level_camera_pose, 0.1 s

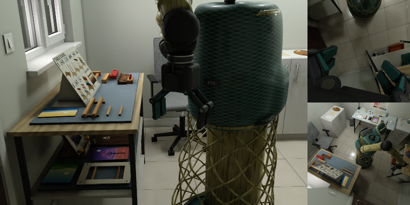R 60 304 734, 0 100 0, 84 0 -55, 112. Base. Camera 1347, -1 33 95, 100 2 0
R515576433500600500584500445112 B500500500

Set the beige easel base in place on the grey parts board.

B501500437
